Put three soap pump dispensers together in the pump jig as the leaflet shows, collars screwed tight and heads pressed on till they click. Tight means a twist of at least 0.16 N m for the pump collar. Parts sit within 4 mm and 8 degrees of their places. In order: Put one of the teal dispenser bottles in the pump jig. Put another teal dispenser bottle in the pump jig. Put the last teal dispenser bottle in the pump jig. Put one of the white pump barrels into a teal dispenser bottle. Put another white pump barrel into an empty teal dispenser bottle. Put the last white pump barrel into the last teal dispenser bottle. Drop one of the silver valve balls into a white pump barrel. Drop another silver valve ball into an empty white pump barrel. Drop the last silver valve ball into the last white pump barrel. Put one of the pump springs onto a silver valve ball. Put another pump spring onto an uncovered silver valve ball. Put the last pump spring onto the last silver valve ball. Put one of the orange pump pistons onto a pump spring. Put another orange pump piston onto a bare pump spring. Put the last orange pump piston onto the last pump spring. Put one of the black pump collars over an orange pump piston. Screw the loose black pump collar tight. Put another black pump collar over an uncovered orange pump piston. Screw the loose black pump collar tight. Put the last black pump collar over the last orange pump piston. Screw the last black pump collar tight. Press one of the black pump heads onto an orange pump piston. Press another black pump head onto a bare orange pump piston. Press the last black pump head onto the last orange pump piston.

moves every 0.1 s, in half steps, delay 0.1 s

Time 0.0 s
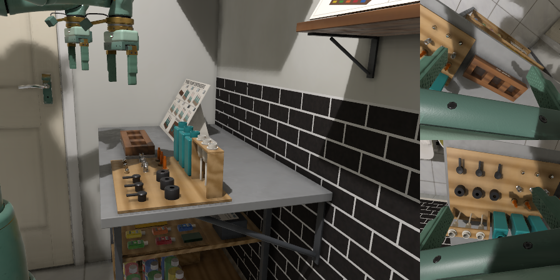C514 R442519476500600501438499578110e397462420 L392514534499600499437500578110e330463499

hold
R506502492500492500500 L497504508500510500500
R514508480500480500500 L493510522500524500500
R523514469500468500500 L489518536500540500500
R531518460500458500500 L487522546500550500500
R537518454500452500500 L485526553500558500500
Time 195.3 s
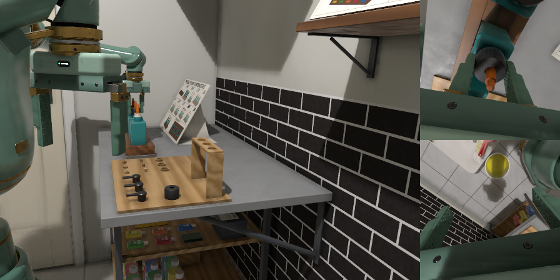C514 R456534364499600500404499529110e412506313 L426559591499600499599501516039e358490576

L501500504505610496500e492512497
L503500503505612496500
L503500503503612497500
L503500503503612497500
L503500503503606497500
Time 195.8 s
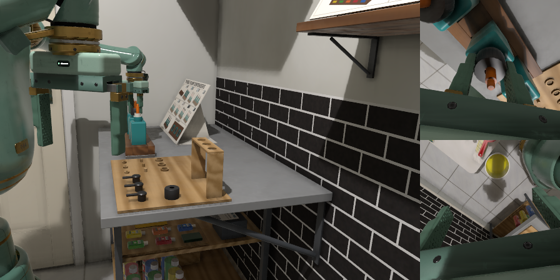C514 R456534364499600500404499529110e412506313 L426559591499600499564500423039e357491575

L504500502503566497500e496508498
hold
hold
L501500502502500496500
hold
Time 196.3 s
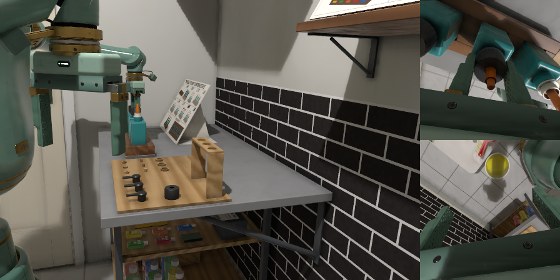C514 R456534364499600500404499529110e412506313 L426559591499600499547500412039e357492575

hold
L504500502502500499510
hold
hold
L500500500500498497500
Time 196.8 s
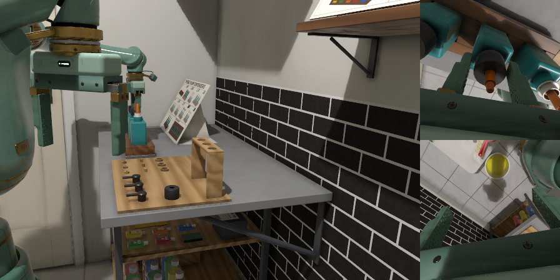C514 R456534364499600500404499529110e412506313 L427559591499600500547500412049e357492575

L497498500500490497500
L497498500500454500500
L500500500500416500500
L500500500499396498500
L499498498499392498500e500500500
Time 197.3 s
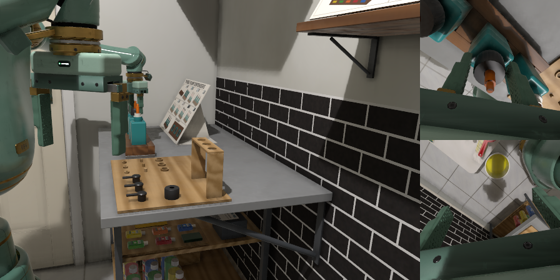C514 R456534364499600500404499529110e412506313 L427559591500600500590500456049e357491575

L499498498497390500500
L500500500497390500500
L500500500498392501500
L500500500498392501500e504502499
L500498500500390500500
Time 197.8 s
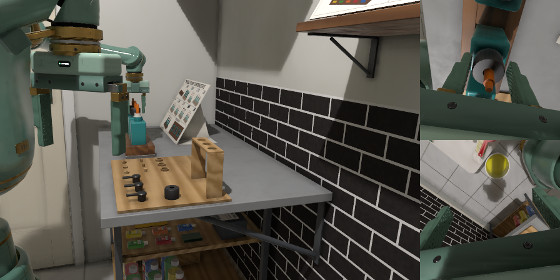C514 R456534364499600500404499529110e412506313 L427559591500600500584500554049e357491575

L498498501499390498500
L497500500497392500500
L500500500497392500500
L502500499498390501500e504500499
L500498500499392498500
